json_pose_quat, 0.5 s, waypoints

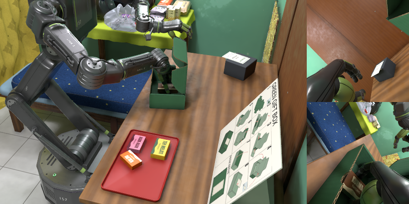R 491 -16 822, 30 7 -95, -23 97 0, 61, tips 16 9 124, 24 85 125, 7 85 126, -10 41 60, -21 39 54. L 516 238 949, 66 28 -69, -72 -2 -70, 24, tips 15 -27 124, 24 -66 125, 6 -67 125, -10 -41 66, -21 -39 60. Base. Camera 762 -1261 1615, -21 79 -57, 96 27 2
{"right": {"position": [0.491, -0.016, 0.822], "rotation": [0.154, -0.112, 0.981, 0.016], "gripper": 0.061, "thumb": [0.016, 0.009, 0.124], "index": [0.024, 0.085, 0.125], "middle": [0.007, 0.085, 0.126], "ring": [-0.010, 0.041, 0.060], "little": [-0.021, 0.039, 0.054]}, "left": {"position": [0.516, 0.238, 0.949], "rotation": [0.354, -0.695, 0.602, -0.172], "gripper": 0.024, "thumb": [0.015, -0.027, 0.124], "index": [0.024, -0.066, 0.125], "middle": [0.006, -0.067, 0.125], "ring": [-0.010, -0.041, 0.066], "little": [-0.021, -0.039, 0.060]}, "base": [0.000, 0.000, 0.000]}

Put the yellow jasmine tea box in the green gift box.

{"right": {"position": [0.482, -0.027, 0.891], "rotation": [0.158, -0.096, 0.983, 0.012], "gripper": 0.060, "thumb": [0.015, 0.009, 0.124], "index": [0.024, 0.084, 0.125], "middle": [0.007, 0.084, 0.126], "ring": [-0.010, 0.040, 0.066], "little": [-0.021, 0.039, 0.057]}, "left": {"rotation": [0.354, -0.694, 0.603, -0.171], "thumb": [0.015, -0.028, 0.124], "index": [0.024, -0.066, 0.126], "middle": [0.006, -0.066, 0.126]}}
